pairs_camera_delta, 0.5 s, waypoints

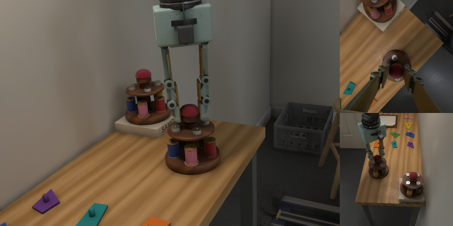R 45 -9 896, 9 91 39, 99 -12 4, 44. Camera 487, -9 -91 -39

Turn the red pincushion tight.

position x=-1 y=+1 z=-2 rotation rx=+4.5 ry=+43.2 rz=+18.6 grip=-10
